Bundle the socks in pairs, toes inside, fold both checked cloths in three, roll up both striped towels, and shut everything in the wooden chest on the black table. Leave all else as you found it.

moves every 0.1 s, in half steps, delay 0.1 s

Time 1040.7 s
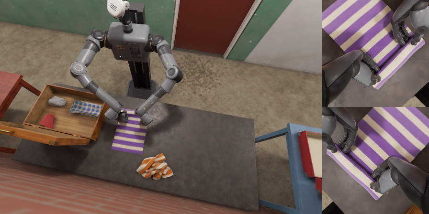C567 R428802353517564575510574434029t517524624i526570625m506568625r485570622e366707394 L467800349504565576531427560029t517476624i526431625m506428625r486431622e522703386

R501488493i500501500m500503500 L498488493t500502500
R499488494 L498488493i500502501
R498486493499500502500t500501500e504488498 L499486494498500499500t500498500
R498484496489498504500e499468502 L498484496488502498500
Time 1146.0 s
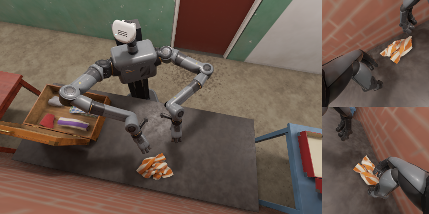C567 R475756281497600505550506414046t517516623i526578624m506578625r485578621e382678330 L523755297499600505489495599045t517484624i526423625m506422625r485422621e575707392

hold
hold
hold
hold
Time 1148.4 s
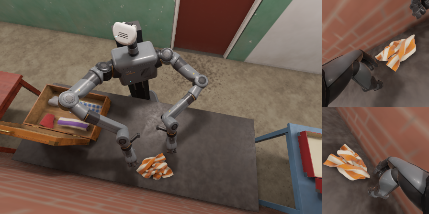C567 R455772264500600500528500404046t517516623i526578624m506578625r485578621e376688329 L515775284500600500489500599045t517484624i526423625m506422625r485422621e567719381

hold
R509516489500494500500t500503500i500498500m500497500r500497500 L485516490493498499500t500497500i500504500m500503500r500503500
R516532480499488502500t500504500i500499500m500499500 L471532482488496498500t500495499i500503499m500502499r500505500
R520540472500486500500t501513498i500494499m500496499 L466540478487496497500t501485498i499509499m500505499e475526480
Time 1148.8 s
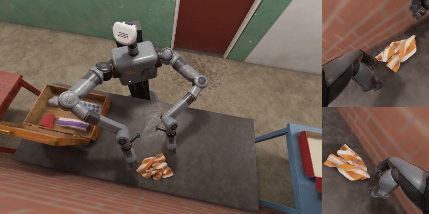C567 R456774263500600500531500405044t517517623i526577624m506577625r485577621e378690328 L513777282500600497488503599043t517483624i526424625m506423625r485423621e565723380

R520540472500486500500t500501500i500499500m500499500 L467540477486496499500t500498500i500502500m500501500r500502500
R518538474500486500500t501509499i500494500m500496500 L466538478486494499500t501491499i499506499m500504500
R520538475498486499500t500494501i500501501m500500501 L465540480486494499500t500506501i500497500m500501500
R521538473498486499500 L468538479487496497500
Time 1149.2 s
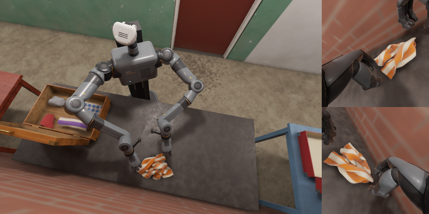C567 R461783257499600501541501409033t517524623i526573624m506574624r485575621e385695324 L506785277502599488484513598029t517474623i526430624m506427624r485426621e559729376

R520538472498486499500 L469540478487496497500m500499500
R518538474500486500500m500501500 L467538477486496499500
R519534477500488500500e537518489 L469536481486496499500
R511520486 L479522488
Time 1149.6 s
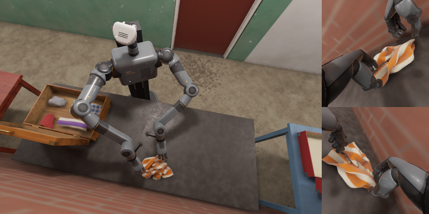C567 R465791251499600501550501414040t517519624i526575625m506575625r485575621e392700321 L499793272504597478482522596037t517480623i526427624m506427624r485426621e551737373

R504506495498498499500
hold
hold
hold
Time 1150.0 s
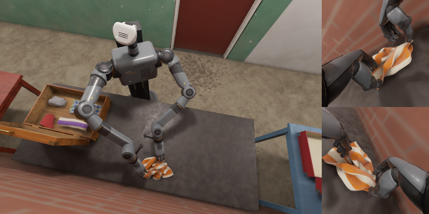C567 R466793250500600500552500415040t517518624i526575625m506575625r485575621e393701321 L497795271505597476481525595037t517480623i526426624m506426624r485426621e550738373

hold
R503506500500498500500 L500508500
R503512500500496500500 L500518500
R506516499500496500500 L499522502
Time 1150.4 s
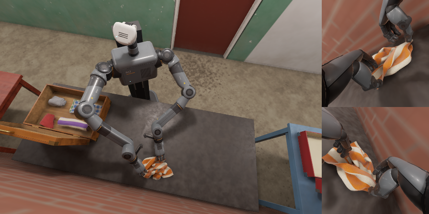C567 R466794250500600500553500415040t517518624i526575625m506575625r485575621e394702321 L497797270504597476481525595037t517480623i526426624m506426624r485426621e550739373

R507516498500496500500 L502522501e496502499
R507514501500494500500 L502522501
R504516501 L500520500
R503520500500498500500 L499518502
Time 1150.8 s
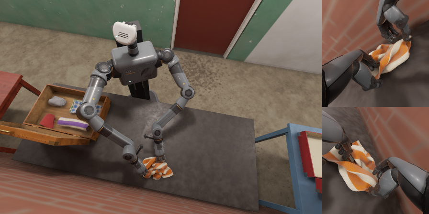C567 R467798249500600500556500417040t517518624i526575625m506575625r485575621e395704320 L497802271504597476481525595037t517480623i526426624m506426624r485426621e548740373

R502524501 L500514500
R500524500 L500514500
R500524500 L500514500
R500514500
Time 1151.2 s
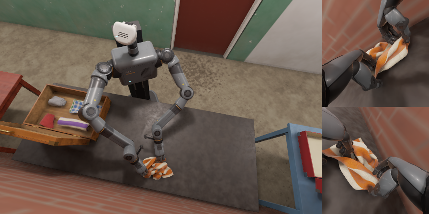C567 R468803249500600500556500417040t517518624i526575625m506575625r485575621e396708320 L497805270505597476481525595037t517480623i526426624m506427624r485426621e547742373

hold
hold
hold
Rt500505500i500495500m500494500r500494500 L500502500496500499500t500495500i500504500m500504500r500505500
L501502498493500499500
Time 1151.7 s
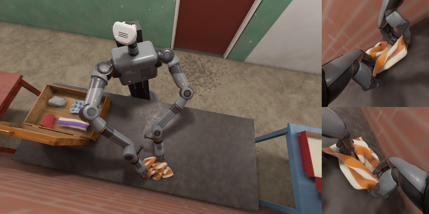C567 R467804250500600500556500417040t517518624i526575625m506575625r485575621e396708320 L497805270505597475481525595037t517480623i526426624m506427624r485426621e547742373

Rt500505500i500495500m500494500 L501502498491500498500t500495500i500504500m500504500
Rt500504500i500495500m500494500r501494500 L501502498491500498500t500496500i500504500m500504500r500505500
Rt500504500i500495500m500494500r501494500 L501502498491498498500t500497500i500504500m500504500r500505500
Rt500504500i499495500m500494500r501494500 L501502498491498498500t500497500i500504500m500504500r500505500
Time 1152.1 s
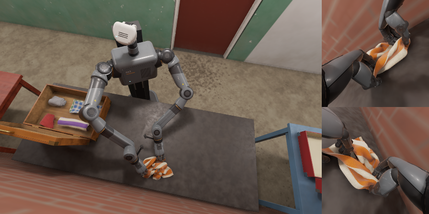C567 R467804250500600500556500417027t517524624i525568625m506567625r486568621e396708320 L497805270506595469482531593026t517474623i525431624m506432624r486433621e547744375

Rt500504500i499495500m500494500r501494500 Lt500497500i500504500m500504500r500505500
R499502502t500504500i499495500m500494500r501494500 L501502496t500497500i500504500m500504500r500505500
Rt500504500i499494500m500494500r501494500 Lt500497500i500504500m500504500r500505500
Rt499505500i499494500m500494500r501494500 L501502496t500497500i500504500m500504500r500505500
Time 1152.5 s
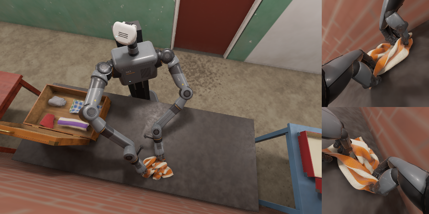C567 R467804250500600500556500417017t517528624i525562625m506560625r486560621e396708320 L497805269507594467481534592017t517470623i525436624m506437624r486439621e547745375

Rt499505500i499494500m500494500r501494499 Lt500496500i500504500m500504500r500505500
Rt500505500i499494500m500493499r501494499 Li500505500m500504500r500505500
Rt500506500i499493500m500493499r501494500 L500500500t500496500i500505500m500504500r500505500
Rt500506500i499493499m500493499 Lt500496500i499505500m500504500r500505500
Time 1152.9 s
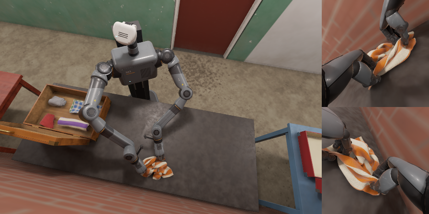C567 R467804250500600500556500417006t517533624i524556626m506554625r487553621e396708320 L497805269507594467481534592009t517466623i525440625m506441624r487445621e547745375

Rt500508499i499492498r500496500 Lt500496500i499506500m500505500r500505500
Rt502519493i499487495m500493496 Lt500496500i499506499m500505500r500505500
Rt504535485i498478491m500488493 Lt500496500i499507499m500505500r500504500
Rt507546475i498472486m500484491 Lt500496500i499507499m500505500
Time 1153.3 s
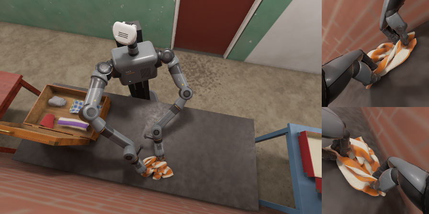C567 R467804250500600500556500417003t516533625i524553626m506552626r487549621e396708320 L497805269507594466481534592001t517463624i524445625m506446625r487451621e547745375

Ri498472486m500484491r500499500 Lt500495500m500506500
Li499507498
Lt502481493i499512495m500506496
Lt504465484i498522490m500512493
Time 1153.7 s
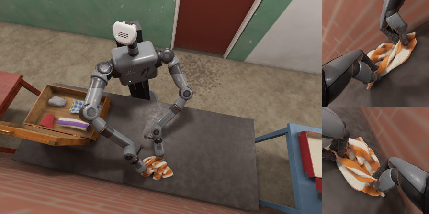C567 R467804250500600500556500417002t516534624i524551625m506552626r487549621e396708320 L497805269507594466481534592000t517464625i524447626m506449626r487452621e547745375

Lt507454474i498528486m500515491
Lt507456475
hold
Li498527486
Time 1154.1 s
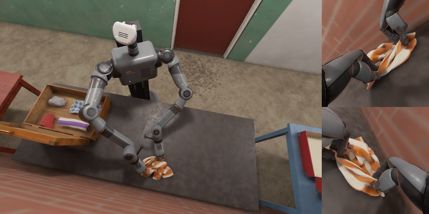C567 R467804250500600500556500417002t516534624i524552625m506552626r487549621e396708320 L497805269507594466481534592000t516461624i524449625m506448626r487452621e547745375

L500500500
R499492502500498500500 L500488500500502497500
R496484502499494502500 L500474500501502493500
R496478502497492500500 L500468500501502493500
R496480505498494499500 L500466500502502494500e509476492
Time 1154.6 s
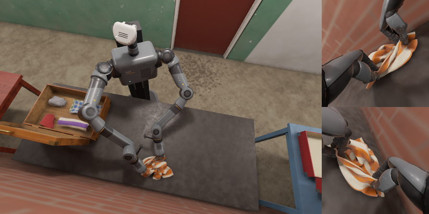C567 R467801250499600499559500419002t516534624i524552625m506552626r487548621e395706320 L497801269510594467484535592000t516461624i524449625m506448626r487452621e548743374

R498478503498494499500 L500468500502502494500e511474493
R498480503500494500500 L499466502502504491500
R496480502500492500500 L500468500502502491500
R496480502500492500500e502474501 L500466500501502493500
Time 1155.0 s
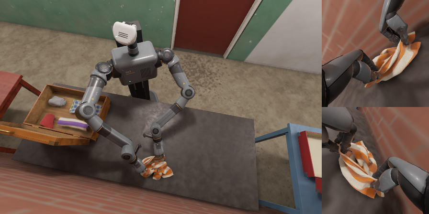C567 R466797251500600498563499422002t516534624i524552625m506552626r487548621e393702321 L498794269514594468487534593000t516461624i524449625m506448626r487452621e549738372

R495480503500494500500e500472503 L500468500502502494500
R495478503498494499500 L500466500502502494500
R493472505497496498500 L500458500499504494500
R491464505496500499500 L499450502497504498500
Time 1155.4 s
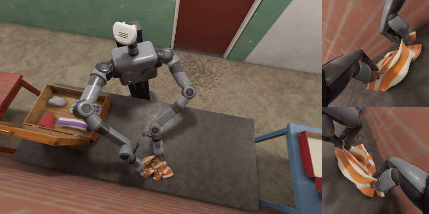C567 R465792251501600497566497425002t517534624i524552625m506552626r487548621e391698322 L497786269517593468491534594000t516461624i524449625m506448626r487452621e551734371

R491458505494502498500 L500444503e516472500
R491458505494502498500 L500442503497502500500e516470500
R488460506494502498500 L502444501496504499500e516470500
R488460506494500498500 L502446501497504498500
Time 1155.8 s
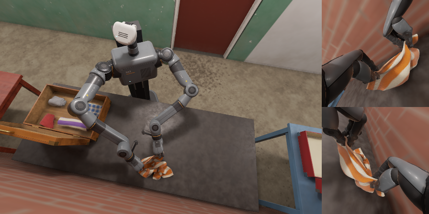C567 R464783253503600493565493424002t517534624i524552625m506552626r487548621e385694324 L497774269517592465493537593000t516461624i524449625m506448626r487452621e554729371

R488460506494500498500 L504446501497504498500
R486460504491502498500 L504442501496504499500
R485454506491504498500 L500438503497504500500
R481448508490506497500 L498434503497504500500
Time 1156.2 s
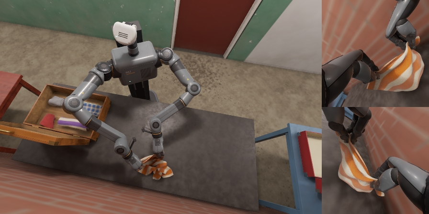C567 R463773254506599488564487425002t517534624i524552625m506552626r487548621e378692327 L496762270516591462496539592000t516461624i524449625m506448626r487452621e556724371

R480442509488508496500 L496432502498504499500e508466499
R478442508488508498500 L496432502498504499500e508464499
R478444508488508498500 L496432502496504499500e507464498
R481444508490508497500 L498434503496504499500
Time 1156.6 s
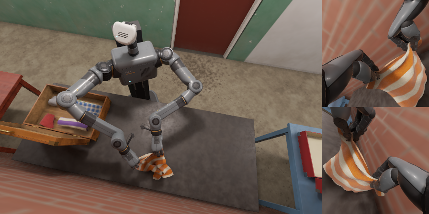C567 R460760256508597479560478423002t516534624i524552625m506552626r487548621e370689332 L494748270515590460500541591000t516461624i524449625m506448626r487452621e557717371

R481442508490508497500 L499432502497504500500
R478442508487508497500e472482526 L497430500497504500500
R478442508487508497500 L496430502496504499500
R479448507488506498500 L498434503496504499500
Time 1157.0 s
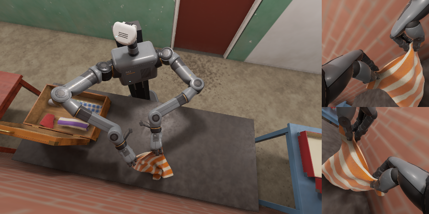C567 R457747258510595470555470422002t516535624i524553626m506552626r487548621e364686338 L492734270514589457503543590000t516461624i524449625m506448626r487452621e558711370

R485470503 L502458501
R490492500499504502500
hold
hold
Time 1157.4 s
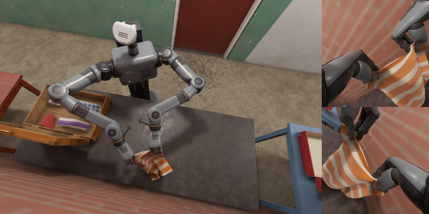C567 R456743259510594468554467422002t516535624i524553626m506553626r487548621e363685339 L491729270513589456504544590000t516461624i524449625m506448626r487452621e558709370

hold
hold
hold
hold
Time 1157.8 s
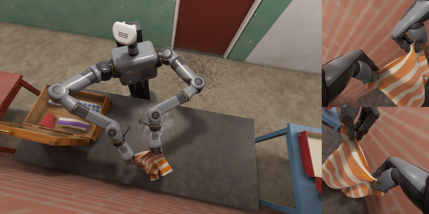C567 R456742259510594468554467422002t516535624i524553626m506553626r487548621e363685339 L491729271513589456504544590000t516461624i524449625m506448626r487452621e558709370

hold
hold
hold
hold
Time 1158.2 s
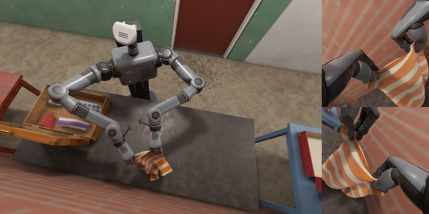C567 R456743259510594468554467422002t516535624i524553626m506553626r487548621e363685339 L491729270513589456504544590000t516461624i524449625m506448626r487452621e558709370

hold
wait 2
R483480499497504500500 L498472499500502500500
R475456506494508501500 L487448497500506500500
R471446510493510499500 L481436498500508500500e492466494
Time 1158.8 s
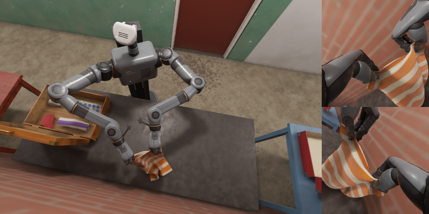C567 R455738260510593466552466422002t516535624i524553626m506553626r487548621e361684341 L490725270512589456506543590000t516461624i524449625m506448626r487452621e557707369

R471444510494512501500 L478436498500508500500e492464494
R473444509494512501500 L478436498500508500500e488466493
R475444509494510501500 L480438497499508502500e489472494
R477446510494510501500 L480442497499508502500e483470492
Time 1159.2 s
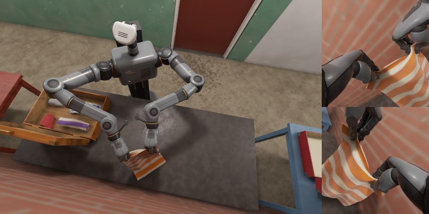C567 R450726262508592461546462420002t516535624i524553626m506553626r487548621e357681347 L484712270509589456512543589000t516460624i524449625m506448626r487452621e554700368

R474444510493512499500 L475438496499508502500e485472493
R466452514493514499500 L467446497500512500500e482478491
R458456515493516499500 L460454496497514500500e476478489
R455460518490516500500 L455458495497516500500
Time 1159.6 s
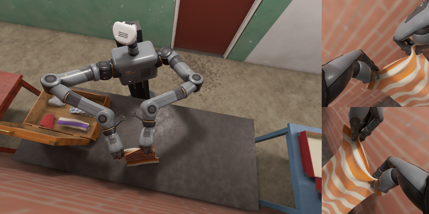C567 R443715265505589455537457418002t516535624i524553626m506553626r487548621e353680353 L478701269505589454519544588000t516460624i524449625m506448626r487452621e550695366

R455462518490516500500 L455460495499516502500
R454460517490518500500 L455456495499516502500
R455464518492518501500 L457462496499516502500
R456474516493518502500 L455470495497516500500
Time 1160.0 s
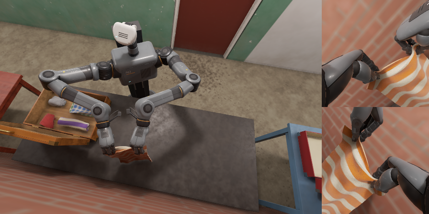C567 R433706268499586449526451417002t515535624i524552626m506553626r487548621e348681360 L468693268500589454529544585000t516460624i524449625m506448626r487452621e544691363

R456484514494516501500 L455480492499516502500
R456490514494516501500 L453486491499518502500
R457492512496516502500 L457488494499516502500
R474494507 L474492497499510502500
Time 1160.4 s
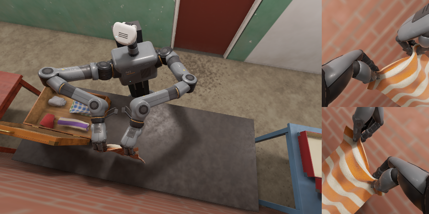C567 R423703271492584446517448416002t515535624i524552626m506553627r487548621e345683365 L458690266494588454539545581000t516460624i524449625m506449626r487452621e538690361

hold
hold
R502500501 L504498498
hold
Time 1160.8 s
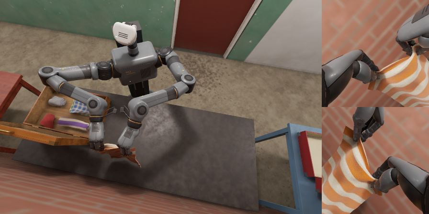C567 R422703271491584446516448416002t515535624i524552626m506553627r487548621e345683366 L457689266493588454540545580000t516460624i524449625m506449626r487452621e538690360

hold
hold
hold
hold
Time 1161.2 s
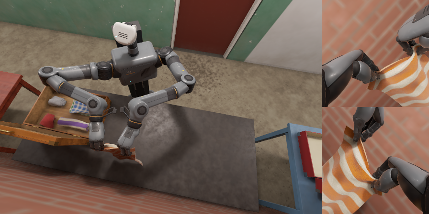C567 R422703272492584446516448416002t515535624i524552626m506553627r487548621e345683366 L456689266493588453540545580000t516460624i524449625m506449626r487452621e538690360

hold
hold
hold
hold
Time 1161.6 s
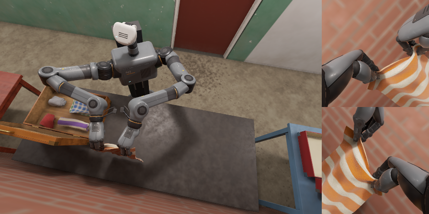C567 R422703272492584446516448416002t515535624i524552626m506553627r487548621e345683366 L456689266493588453540545580000t516460624i524449625m506449626r487452621e538690360

hold
hold
hold
hold
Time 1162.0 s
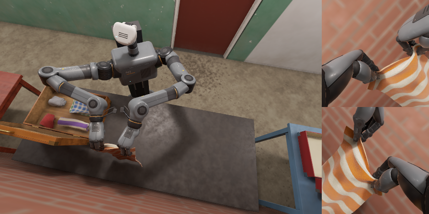C567 R422703272491584446516448416002t515535624i524552626m506553627r487548621e345683366 L456689266493588453540545580000t516460624i524449625m506449626r487452621e538690360

hold
hold
hold
hold
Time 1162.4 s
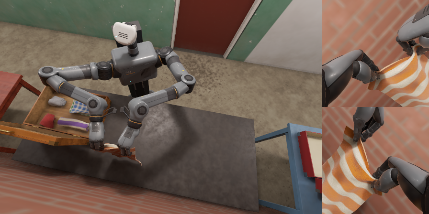C567 R422703272491584446516448416002t515535624i524552626m506553627r487548621e345683366 L456689266493588453540545580000t516460624i524449625m506449626r487452621e538690360

hold
hold
R501500498 L503498500
R502500497 L505498497 B499500499
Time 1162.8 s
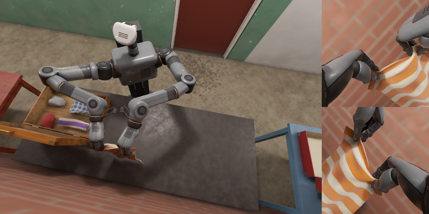C567 R422703271491584446516448416002t515535624i524552626m506553627r487548621e345683365 L456689266493588453540545580000t516460624i524449625m506449626r487452621e538690360

R504500495 L507498495 B498500497
R505500494 L508500493 B496500495
R507500491 L509498492500498500500 B495500494
R510500487500498500500 L513498490 B494500492
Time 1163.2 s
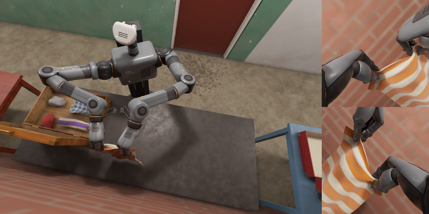C567 R422703271491584446515448416002t515535624i524552626m506553627r487548621e345682366 L456689266492588454540545580000t516460624i524449625m506449626r487452621e536690361

R515500484 L517498488500498500500 B493500491
R519500482500498500500 L522500485500498500500e506494502 B492500490
R525500479500496500500 L526500483500496500500 B490500489
R529500477500494500500 L531498481498496499500 B489500488
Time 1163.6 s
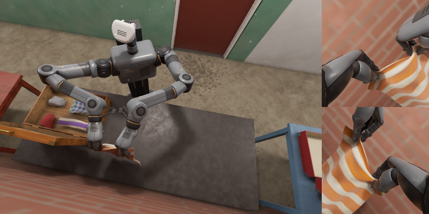C567 R420703271490584447514448416002t515535624i524552626m506553627r487548621e344681368 L454689266492588454541545579000t516460624i524449625m506449626r487452621e534689362

R530500475 L533498481498496499500 B489500486
R532500472498496499500e525486469 L536498477500494500500 B488500485
R536502467500494500500 L538500474500494500500 B487500484
R539500467500494500500 L541500474500494500500 B486500484
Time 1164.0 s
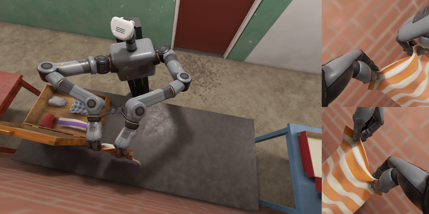C567 R419703272490584447513448416002t515535624i524552626m506553627r487548621e345678370 L453689266492588454541545579000t516460624i524449625m506449626r487452621e531690364

R543500468500494500500 L546498475500494500500 B485500483
R546500465498492499500 L550498473500494500500 B484500482
R548500462498492499500 L549498470500494500500 B484500481
R548500462499492502500 L549498470500494500500 B484500481
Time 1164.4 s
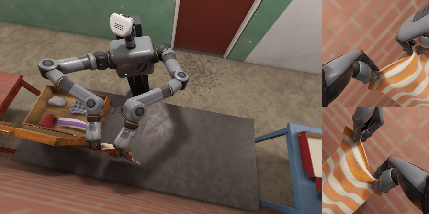C567 R418703272490584447513448416002t515535624i524552626m506553627r487548621e347677374 L452689266492588454542545579000t516460624i524449625m506449626r487452621e527690367

R550500460500492500500 L550500469500492500500 B484500480
R552500460500492500500 L553500468500492500500 B483500480
R554500458500492500500 L555498470500492500500 B483500480
R555500460498492499500e544494461 L556498471500492500500e512496504 B483500480
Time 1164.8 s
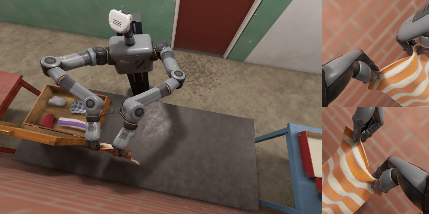C567 R417703272490584447513448415002t515535624i524552625m506553627r487548621e350676378 L451689265492589454542545579000t516460624i524449625m506449626r487452621e522691370

R555500460498492499500 L556498471498492499500e510494503 B483500479
R555500460499490502500 L556498468498492499500e511498506 B483500480
R555502460500490500500 L555500470500492500500 B483500480
R555500460498492499500 L555500470500492500500 B483500480
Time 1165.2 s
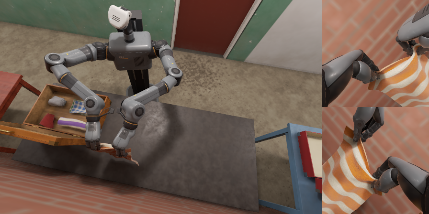C567 R417703272490584447513448415002t515535624i524552625m506553627r487549621e354675382 L451689266492588454542545579000t516460624i524449625m506449626r487452621e518690373

R555500460498492499500 L556500471500492500500 B483500480
R553500463500492500500 L555498472499492502500 B484500481
R554500464500492500500 L555498472499492502500 B485500483
R551500464499492502500e548504472 L554500474500492500500 B486500483
